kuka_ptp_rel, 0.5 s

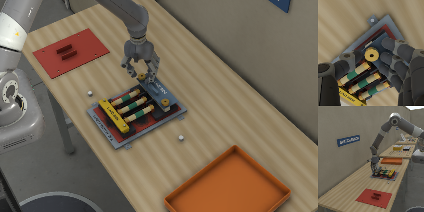R joints -41 49 -30 102 26 45 11, 581 171 957, 0 0 -100, 84 -55 0, 37, tips 0 -31 176, 30 29 178, 0 29 178, -30 28 178. Torso joints 908. Base. Camera 136 -1093 2293, 25 61 -75, 91 -42 -4

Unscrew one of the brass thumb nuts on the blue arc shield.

PTP_REL {A1 -10.22, A2 7.16, A3 -14.57, A4 -0.90, A5 13.29, A6 9.54, A7 47.64}
